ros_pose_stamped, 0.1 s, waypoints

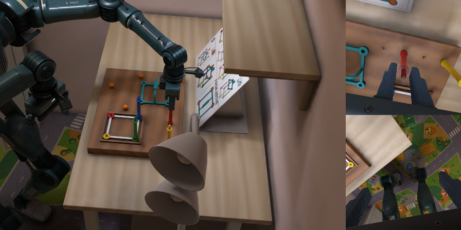R 412 -60 316, 0 0 -100, 0 -100 0, 110. L 579 342 138, 0 1 -100, 42 -91 -1, 22. Base. Camera 1065 -677 1262, -29 63 -72, 88 47 5
right_pose: {position: {x: 0.4123, y: -0.0596, z: 0.3157}, orientation: {x: -1.000, y: 0.000, z: 0.000, w: 0.000}}
right_gripper: {position: 0.1100}
left_pose: {position: {x: 0.5793, y: 0.3423, z: 0.1377}, orientation: {x: -0.977, y: -0.214, z: -0.001, w: 0.004}}
left_gripper: {position: 0.0222}
base: {forward: 0.0000, left: 0.0000, turn_left: 0.000}

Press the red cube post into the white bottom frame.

right_pose: {position: {x: 0.4122, y: -0.0595, z: 0.3156}, orientation: {x: -1.000, y: 0.000, z: 0.000, w: 0.000}}
left_pose: {position: {x: 0.5787, y: 0.3415, z: 0.1385}, orientation: {x: -0.977, y: -0.213, z: -0.002, w: 0.002}}
left_gripper: {position: 0.0002}
base: {forward: 0.0003, left: -0.0004, turn_left: 0.000}
